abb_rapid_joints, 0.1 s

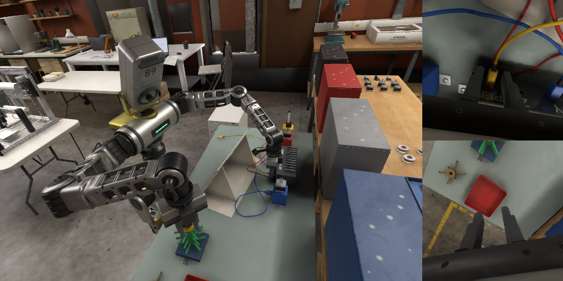R joints 121 54 -104 83 107 -103 62, 469 -331 1196, 0 0 -100, 54 84 0, 30. L joints 93 35 -117 73 101 -67 46, 531 239 923, 0 0 -100, -19 98 0, 29. Torso joints 484. Base. Camera 740 -583 1719, -45 69 -57, 87 49 -10
T_ROB_R: MoveAbsJ [121.0,53.9,-103.7,83.5,106.6,-103.3,62.2], vmax, fine, tool0;
T_ROB_R: g_MoveTo 29.7;
T_ROB_L: MoveAbsJ [93.0,35.0,-117.0,73.3,100.5,-66.7,46.3], vmax, fine, tool0;
T_ROB_L: g_MoveTo 29.3;
Set_torso [484.1];
Set_base [0.0,0.0,0.0];

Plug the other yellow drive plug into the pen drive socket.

T_ROB_L: MoveAbsJ [93.4,35.3,-116.9,73.9,100.5,-66.9,46.6], vmax, fine, tool0;
Set_base [0.2,0.0,0.0];
